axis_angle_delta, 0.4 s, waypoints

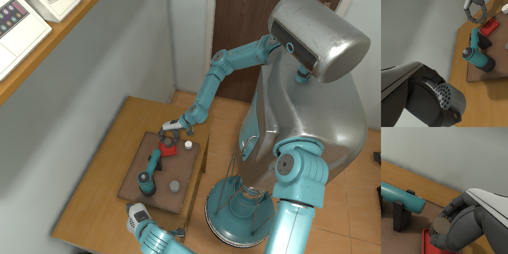R 454 -53 120, 15 35 -92, 97 -24 6, 30, tips 15 23 124, 22 68 126, 4 67 125. L 476 348 258, 30 7 -95, -57 81 -12, 49, tips 16 -15 124, 21 -78 125, 4 -79 125. Base. Camera 274 527 1107, 7 -57 -82, -99 -12 0

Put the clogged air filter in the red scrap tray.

right position: 1.1 -2.1 -4.3; rotation: -0.09 0.31 -0.95 3.5; gripper: 1.5; thumb: 0.1 1.2 -0.3; index: -0.1 -0.9 -0.2; middle: 0.0 -0.4 -0.1
left position: 0.0 0.0 0.0; gripper: 3.4; thumb: 0.3 -4.3 -1.4; index: -0.1 2.9 -0.8; middle: 0.2 1.7 -0.5
base: 0.0 0.0 0.0
